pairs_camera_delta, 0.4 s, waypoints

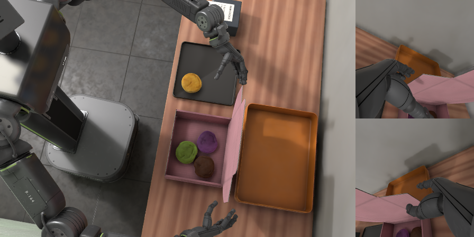R 107 248 1006, 17 -81 56, 87 39 30, 59, tips 18 38 103, 20 99 100, 3 120 93, -14 120 84, -29 96 80. L 170 -125 1112, -13 99 5, -92 -10 -37, 81, tips 13 11 103, 17 -89 104, 3 -90 105, -11 -91 102, -23 -88 85. Base. Camera 1284, 0 -27 -96

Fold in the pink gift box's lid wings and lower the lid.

R: grip=+6 thumb thumb_x=+0 thumb_y=+3 thumb_z=-1 index index_x=+2 index_y=+12 index_z=-8 middle middle_x=+0 middle_y=+8 middle_z=-7 ring ring_x=+0 ring_y=+2 ring_z=-2 little little_x=-2 little_y=+5 little_z=-6 | L: thumb thumb_x=+0 thumb_y=+0 thumb_z=+0 index index_x=+0 index_y=-1 index_z=+0 middle middle_x=+0 middle_y=+0 middle_z=+0 ring ring_x=+0 ring_y=+0 ring_z=+0 little little_x=+0 little_y=+0 little_z=+0 | base forward=+0 left=+0 turn_left=+0.0
